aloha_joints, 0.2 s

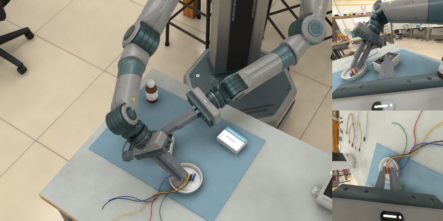R joints 61 40 -26 44 -98 82 18, 804 -465 33, 41 55 -73, -36 -64 -68, 14. L joints 59 -21 -77 49 71 -7 161, 655 -480 58, 35 -92 -16, -94 -35 -1, 0. Torso joints 665. Camera 1449 -576 1254, -59 7 -81, 19 98 -5
[1.029, -0.364, -1.344, 0.849, 1.246, -0.124, 2.803, 0.00, 1.057, 0.704, -0.457, 0.765, -1.703, 1.436, 0.318, 0.11, 0.665]

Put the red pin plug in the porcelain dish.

[1.038, -0.373, -1.366, 0.814, 1.274, -0.155, 2.796, 0.00, 1.071, 0.743, -0.441, 0.778, -1.690, 1.510, 0.287, 0.11, 0.663]
